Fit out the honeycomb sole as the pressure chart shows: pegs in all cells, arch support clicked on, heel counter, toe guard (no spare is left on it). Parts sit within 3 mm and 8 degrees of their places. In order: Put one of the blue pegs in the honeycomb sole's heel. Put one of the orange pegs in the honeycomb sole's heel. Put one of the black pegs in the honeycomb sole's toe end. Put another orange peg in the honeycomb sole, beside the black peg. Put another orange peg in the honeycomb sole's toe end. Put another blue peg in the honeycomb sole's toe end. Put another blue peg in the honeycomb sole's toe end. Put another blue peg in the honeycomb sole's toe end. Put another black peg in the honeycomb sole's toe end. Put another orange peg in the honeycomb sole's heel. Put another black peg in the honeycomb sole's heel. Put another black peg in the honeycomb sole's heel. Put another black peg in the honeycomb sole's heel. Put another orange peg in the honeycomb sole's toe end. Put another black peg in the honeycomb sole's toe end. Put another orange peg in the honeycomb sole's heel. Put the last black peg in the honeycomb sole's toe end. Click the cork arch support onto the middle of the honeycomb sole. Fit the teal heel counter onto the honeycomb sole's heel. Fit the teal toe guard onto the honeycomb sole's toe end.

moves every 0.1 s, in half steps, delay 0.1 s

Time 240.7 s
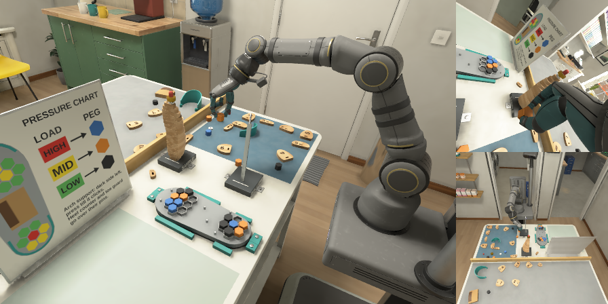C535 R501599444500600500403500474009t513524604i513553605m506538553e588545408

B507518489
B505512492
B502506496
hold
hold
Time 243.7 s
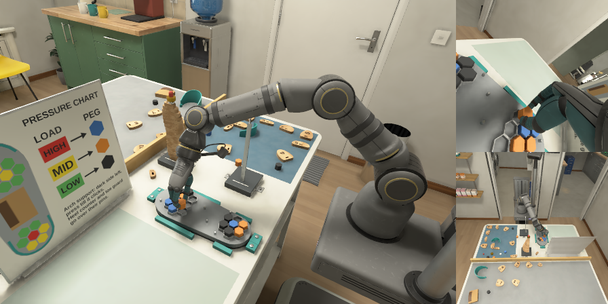C535 R479631381500600500452501412009t513524604i513553605m506538553e562559398

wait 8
R502498502
hold
hold
R502506502500498500500
R502512500
R502516500
R502514500
R502512502
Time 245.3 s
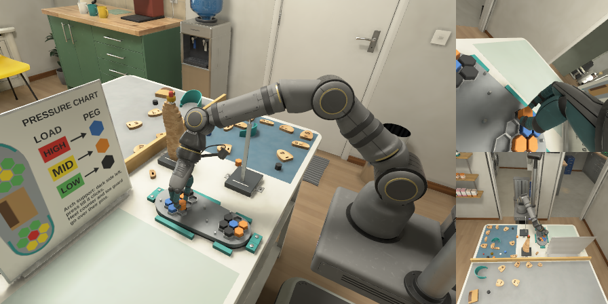C535 R479633381501600501453501412009t513524604i513553605m506538553e562560398

R502510502
R500508502
R500508502
R500508502
R502510502
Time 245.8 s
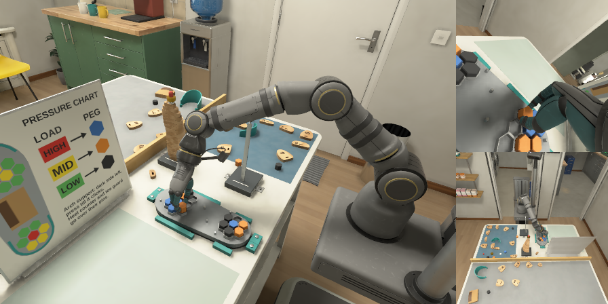C535 R479635381500600501453501412009t513524604i513553605m506538553e561560399

hold
hold
hold
hold
Rt501507498i501493498
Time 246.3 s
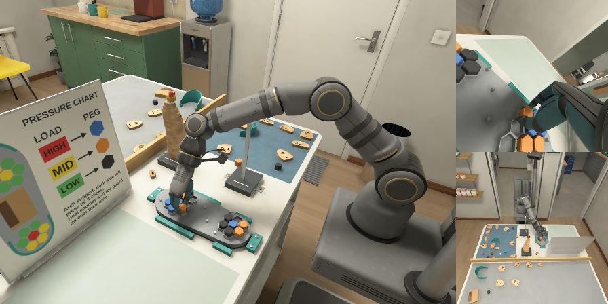C535 R479636381500600501453501412008t513525604i513554605m506538553e561561399

Rt500502499i500498499
Rt500499500i500501500
Rt500498500i500501500
Rt500498500i500501500
Rt500497500i500502500
Rt500494500i500505500m500500501
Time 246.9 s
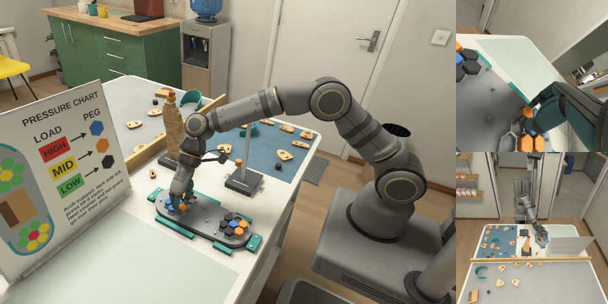C535 R479636381500600501453501412012t513523604i512556605m506538553e561561399

Rt500494500i500506500m500499505
Rm500500505
Rm500500505
Rm499500505
hold
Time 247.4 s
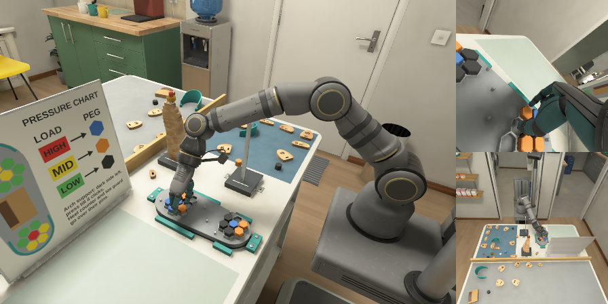C535 R479636381500600501453501412021t513517604i512563605m506537559e561561399

hold
Rm500500501
R500496500
R500480500m500500501
R500458500
R502422502500502500500
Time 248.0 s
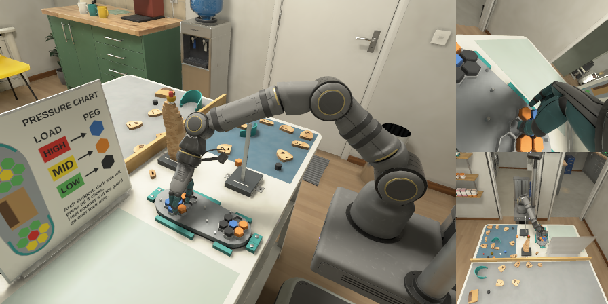C535 R479635381501600501453501412021t513516604i513563605m505536562e561561399

R502392502500504500500
R502370502500512500500
R505360507500520500500
R514364528500526500500
R527378553500528500500
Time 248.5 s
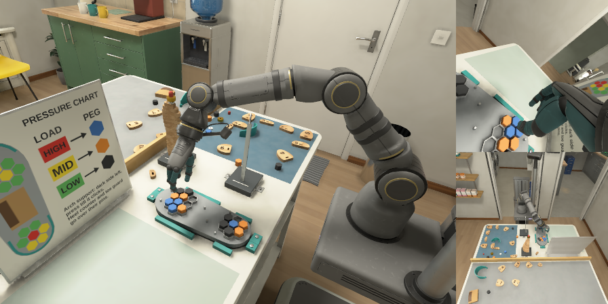C535 R479613382500600501447501415021t513516604i513563605m505536562e566554396

R542410585498528500500
R554442608498530500500
R562470625498530500500
R565486629500530500500
R566494634500530500500
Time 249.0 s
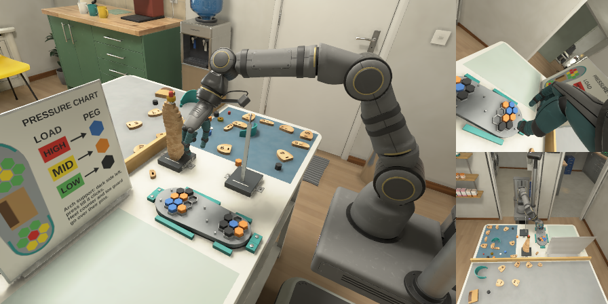C535 R488599399500600500431500427021t513516604i513563605m505536562e577546397

R566498634500528500500
R565500631500528498500
R562500625500526498500
R555500611500520498500e515498514
R547500592
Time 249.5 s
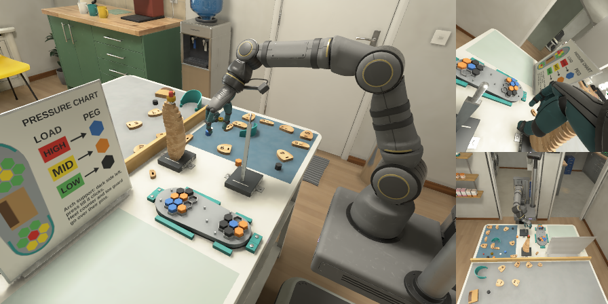C535 R501598424500600500419500441021t513516604i513563605m505536562e585543401

R535500571500506500500
R526500551
hold
R507500516
hold
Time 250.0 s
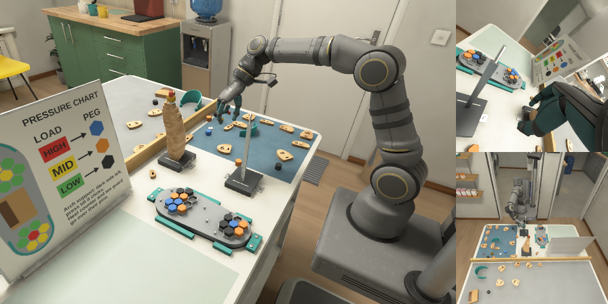C535 R507598436500600500417500445021t513516604i513563605m505536562e586543404

hold
hold
hold
B499498501
B496493503
B492485507
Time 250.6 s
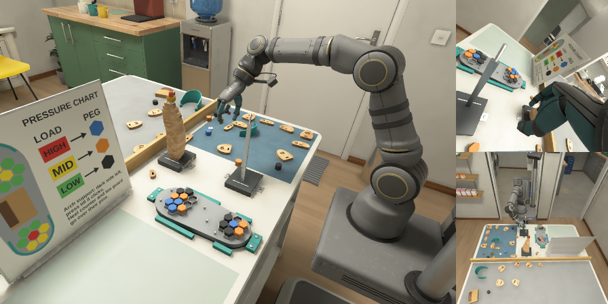C535 R507599436500600500417500444021t513516604i513563605m505536562e586544404

B488477511
B485469515
B481461519
B478455522
R503498503 B475449525
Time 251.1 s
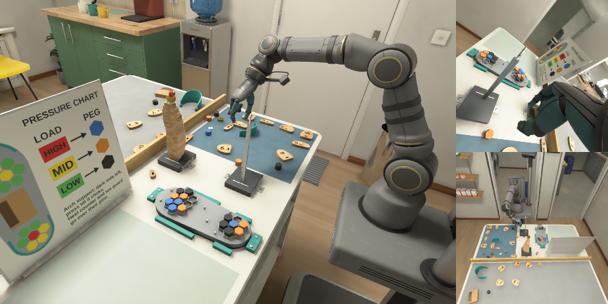C535 R518599441500600500420500440021t513516604i513563605m505536562e597544411

B473445527
B472441528
B471438530
B469436531
B469436531
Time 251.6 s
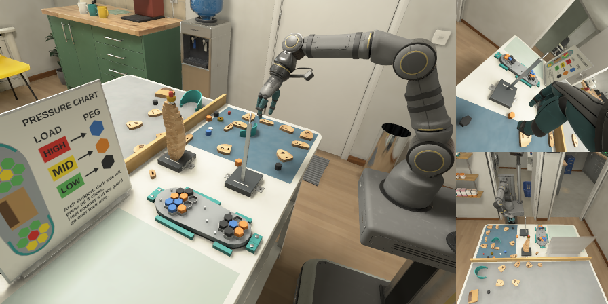C535 R539599450500600500427500432021t513516604i513563605m505536562e620544429

B470437530
B470438530
B471441529
B473445527
B476450524
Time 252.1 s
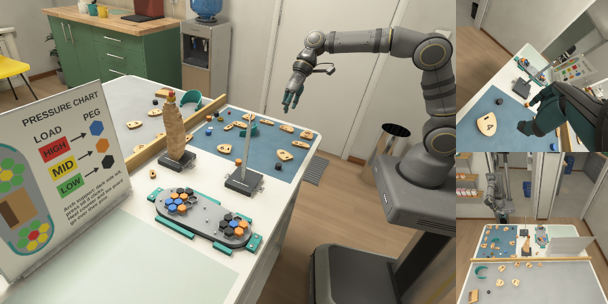C535 R560598463500600500434500424021t513516604i513563605m505536562e643544451

B479456521
B482463518
B485470515
B488477511
B492485507
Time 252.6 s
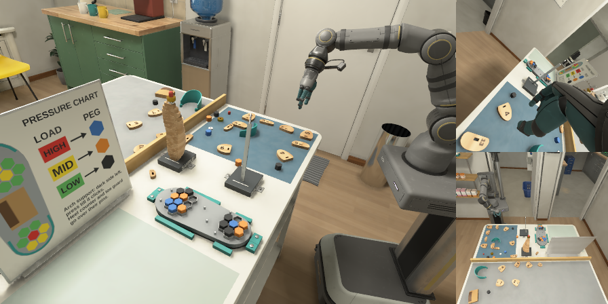C535 R572598472500600500440500420021t513516604i513563605m505536562e657544467

hold
B500496503
B502491506
B504484512
B505477517
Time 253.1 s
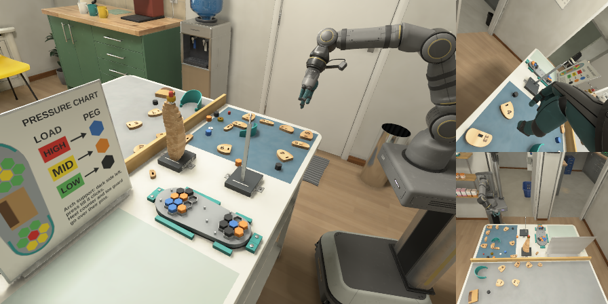C535 R573599474500600500442500419021t513516604i513563605m505536562e659544471

B506470521
B507463526
B509457531
B510451535
B512446538
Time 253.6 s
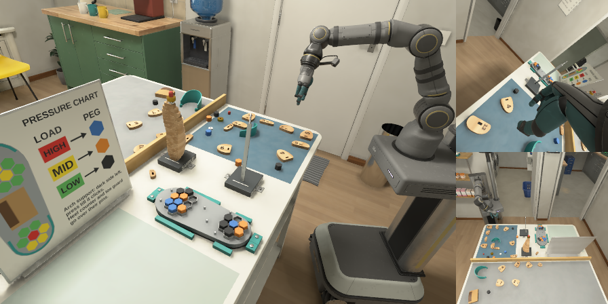C535 R570598481500600500449500414021t513516604i513563605m505536562e656544484

B513442541
B514438545
B515434547
B515431549
B516430550
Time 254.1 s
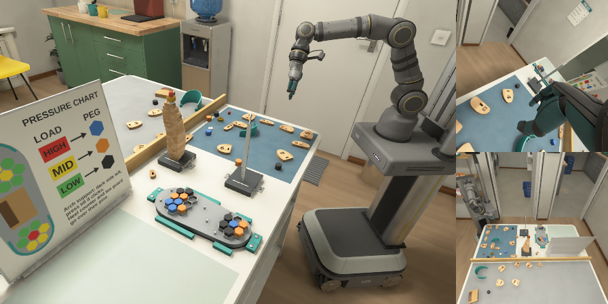C535 R564598492500600500464500407021t513516604i513563605m505536562e648544509

B516429551
B516428552
B516428552
B517429551
B516431549
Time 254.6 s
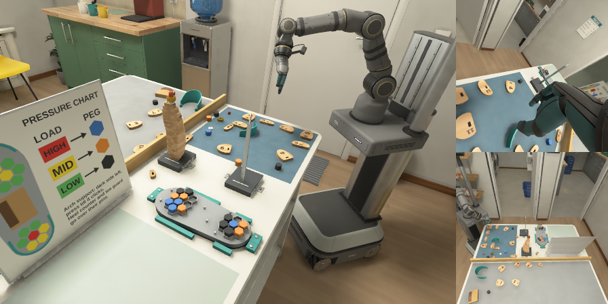C535 R554598503500600500483500402021t513516604i513563605m505536562e634544536

B515434547
B514437546
B513440543
B512444540
B511449536
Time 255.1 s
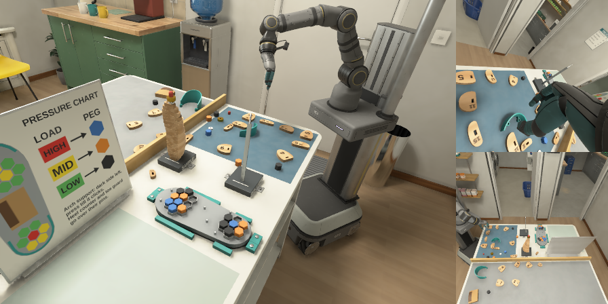C535 R544599512500600500499500400021t513516604i513563605m505536562e617544558

B510455532
B508461528
B506467524
B505474519
B504481513
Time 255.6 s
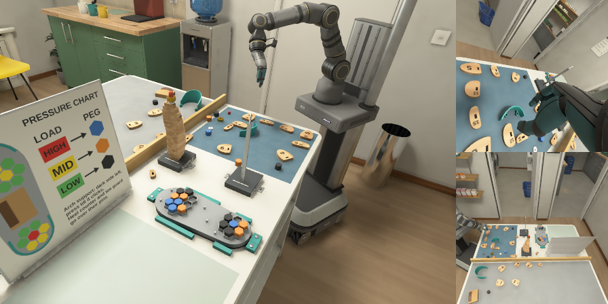C535 R536599516500600500510500401021t513516604i513563605m505536562e603544570

B503488508
hold
hold
hold
hold
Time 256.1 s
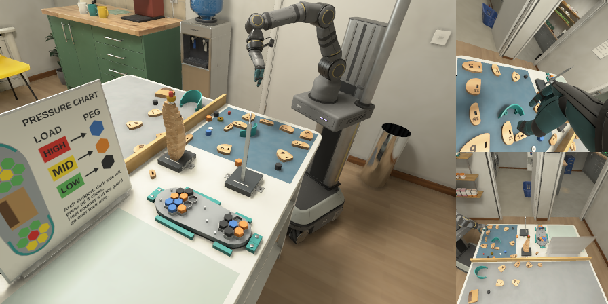C535 R535599517500600500512500401021t513516604i513563605m505536562e600544573

hold
R485508505500502500500
R465520511500504500500
R436536521500514500500
R411550529500526500500
R394562536500536500500
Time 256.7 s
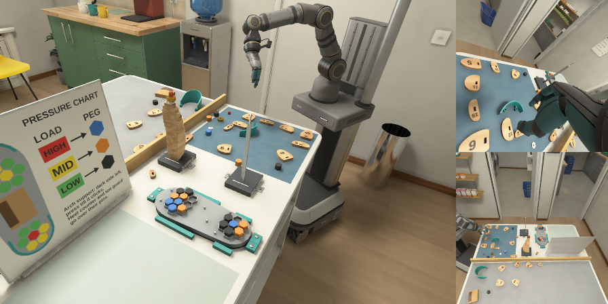C535 R531601518500600500510500401021t513516604i513563605m505536562e597545573

R385568540500540500500
R380572541500542502500
R383576539500544502500
R394586536500542502500
R409592531500540502500
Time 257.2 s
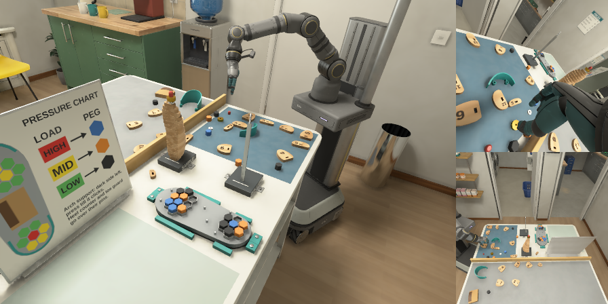C535 R509614525501600500485500401021t513516604i513563605m505536562e584555572

R434592522500532502500
R458586515500524502500
R476570507
R489552504
R495532503
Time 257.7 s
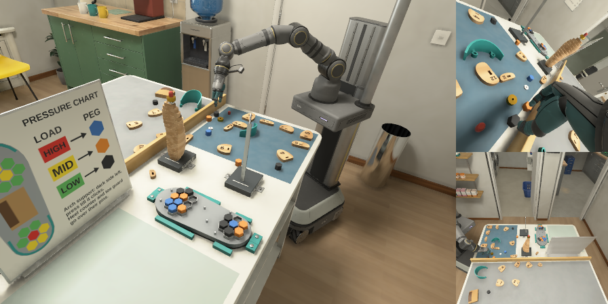C535 R497631529500600500465500406021t513516604i513563605m505536562e577565572

R498514502
hold
hold
R500500500
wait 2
R502512500500506500500
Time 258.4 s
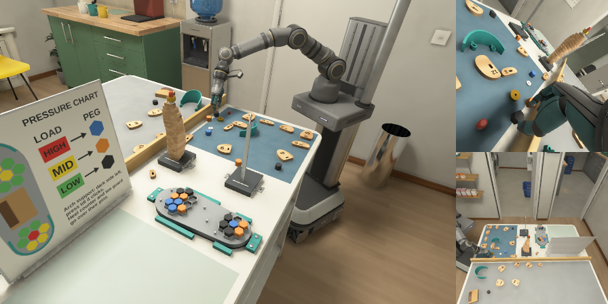C535 R496635529500600500464500407021t513516604i513563605m505536562e576566572

R502526500500510500500
R502534500500510500500
R500534500t500502500i500498500
R500528502500504500500t500508500i500492500
R500520502t500506500
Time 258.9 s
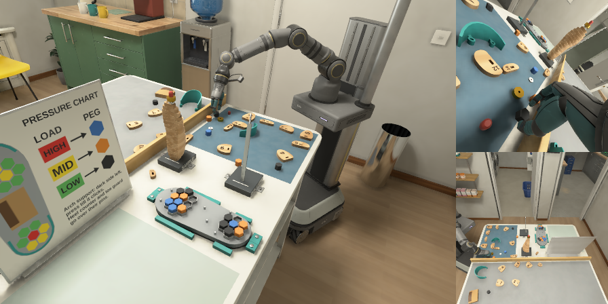C535 R496640529500600500460500408020t513517604i513562605m505536562e576566571

Ri500496500m500500499
Rt500500501m501500500
Rt500503500i500496500
Rt500504500m500500501
Rt500505500i500496500
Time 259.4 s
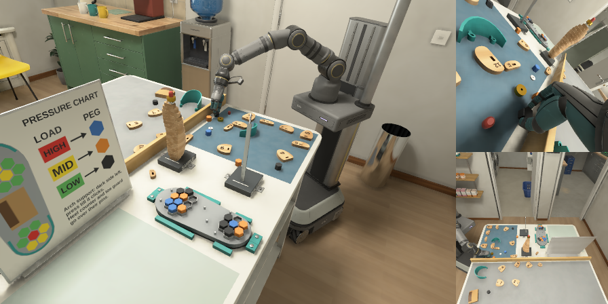C535 R496642530500600500459500409011t513523605i513555605m506536562e575567572

Rt500503499
Rt500507498i501494498m500500498
Rt501511497i502490497m500500497
R500500500
Rt501511497i502489497m500500497
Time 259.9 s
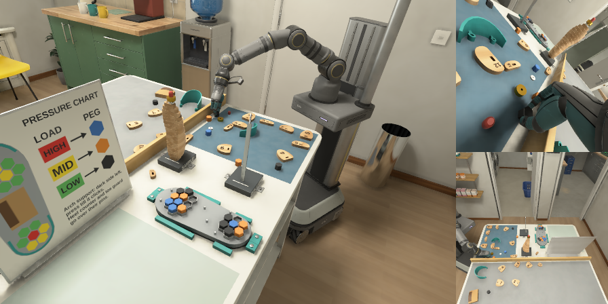C535 R496642530500600500459500409008t513525604i513554605m505536560e575567572

R500496500m500500497
R500480500
R500458500m500500497
R503422497500506500500
R506394491500514500500
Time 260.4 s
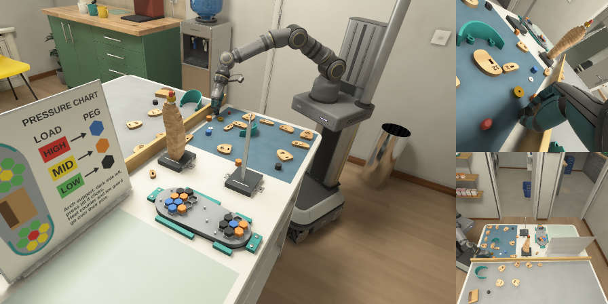C535 R496638530500600500459500409008t513525604i514554605m505537556e576566572

R512382484500528500500m500500498
R515384479500540500500
R521394470500546500500
R525398463500550500500m500501498
R530404458500552500500
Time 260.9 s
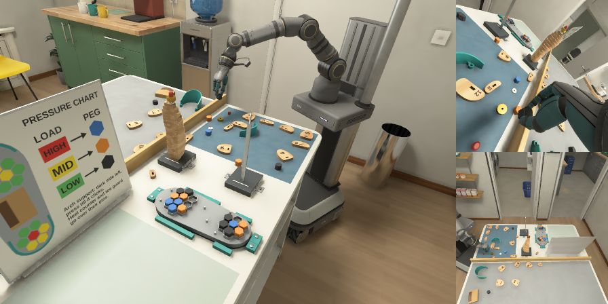C535 R499617526500600500441500419008t513525604i514554605m505537554e585556569

R533406454500552500500
R534408450500552500500
R534410448500552500500
R534410448500552500500
R534410448500552500500
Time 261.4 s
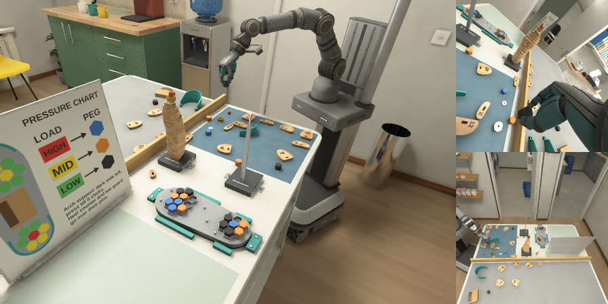C535 R504601517500600500419500442008t513525604i514554605m505538552e597549563

R534410448500552500500
R534412448500550500500
R534416450500542500500
R530422456500532502500
R524438464t502510497i501489497
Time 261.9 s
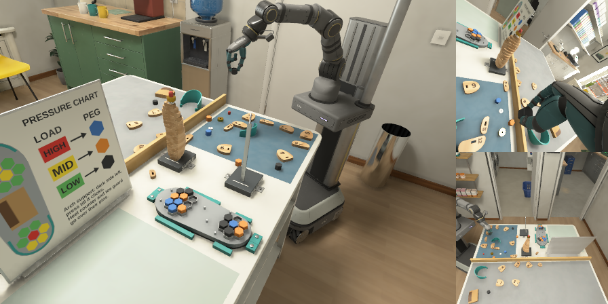C535 R512582506500600500404500473008t513525604i514554605m505538552e603549555

R518454473
hold
R506486493
hold
R500498500
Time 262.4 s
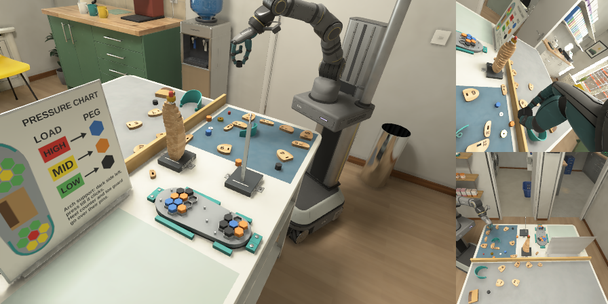C535 R515575502500600500402500479008t514525604i513554605m505538552e602551552

hold
hold
B500501499
B499506495
B497514490
B496522485
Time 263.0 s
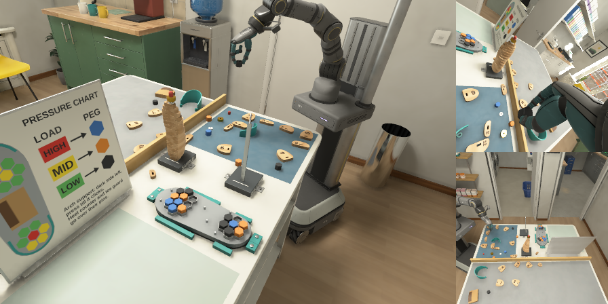C535 R515575502500600500402500480008t514525604i513554605m505538552e603551551

B495528480
B494535474
B493541470
B492548465
B491553461
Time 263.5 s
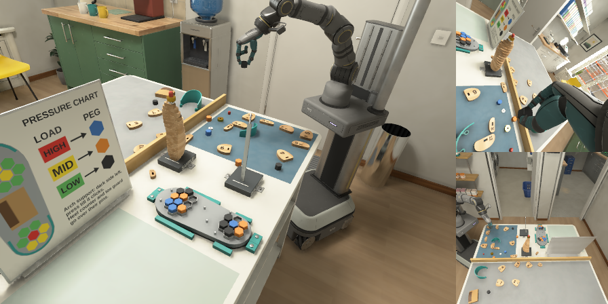C535 R520575501500600500401500489008t514525604i513554605m505538552e611551543

B490558458
B490562455
B490566452
B489569450
B489571449
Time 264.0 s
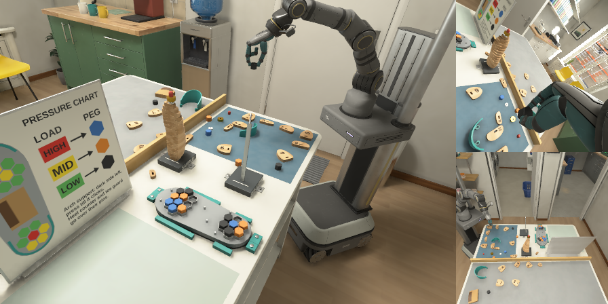C535 R528575498500600500400500505008t514525604i513554605m505538552e625551525

B489572448
B489572447
B489572447
B489572448
B489570449
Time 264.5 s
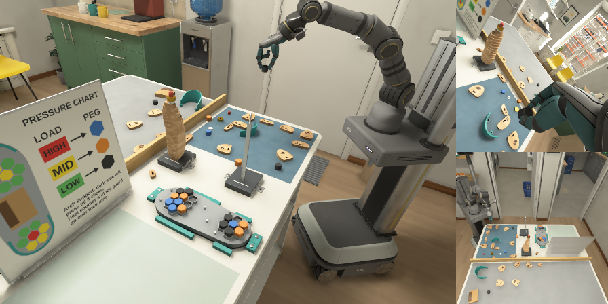C535 R538575493500600500403500525008t514525604i513554605m505538552e637551501

B489567451
B490564454
B491560456
B491555459
B491550463
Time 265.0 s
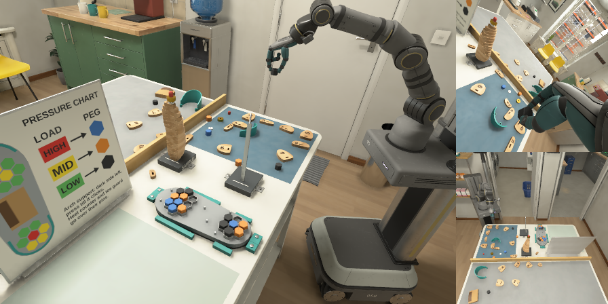C535 R545575487500600500408500540008t514525604i513554605m505538552e645551477

B492544468
Rt500510497 B494538472
B495532477
B495525482
B496517488
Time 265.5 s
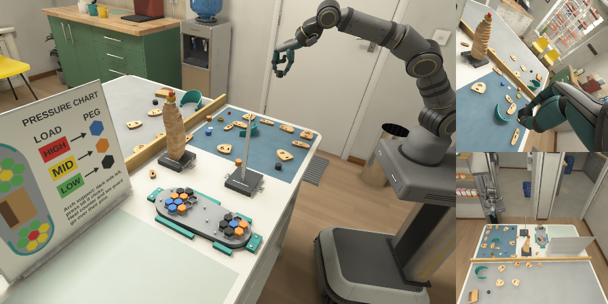C535 R549575483500600500413500550008t513525604i513554605m505538552e647551461

B498510493
B500505497
B501505497
B502510495
B503517492
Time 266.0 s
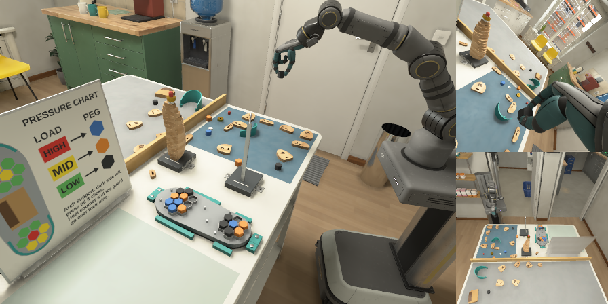C535 R550575482500600500415500553008t513525604i513554605m505538552e647551457

B505524488
B506531485
B507537482
B508542480
B509547477
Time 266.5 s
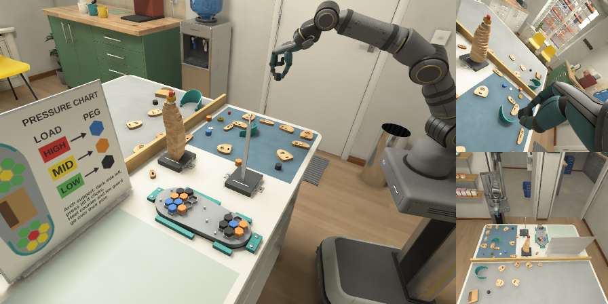C535 R546575475500600500418500557008t513525604i513554605m505538552e643551446

B510552474
B511557472
B512561470
B513565469
B514568467
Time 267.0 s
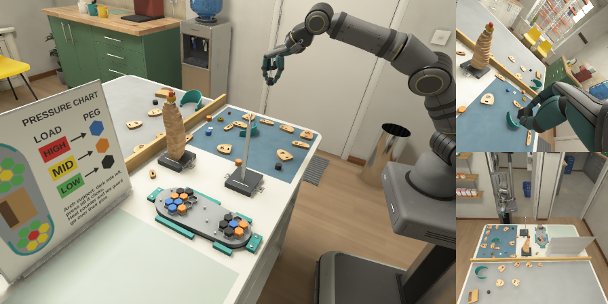C535 R537575462500600500424500565008t513525604i513554605m505538552e631551425

B515570466
B515571465
B515572465
B515572464
B515572464
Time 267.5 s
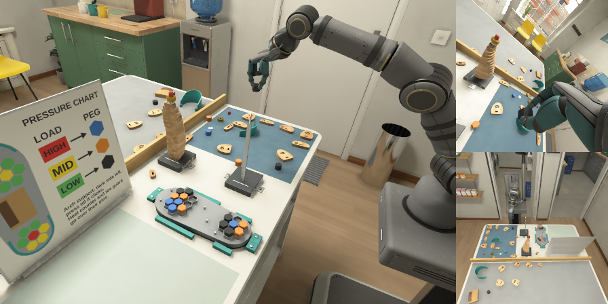C535 R525575448500600500433500574008t513525604i513554605m505538552e614551399

B515572465
B514571466
B514569466
B514566467
B513563469
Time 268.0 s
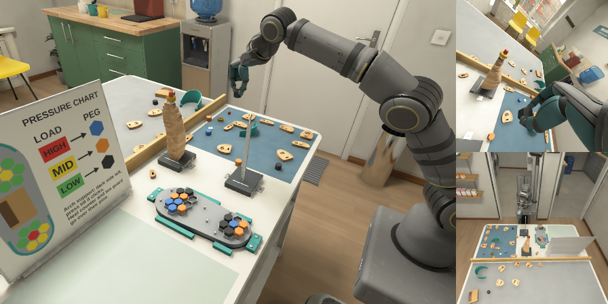C535 R511575435500600500443500582008t513525604i513554605m505538552e592551376

B512559471
B511555473
B510550476
B509545478
B507540480
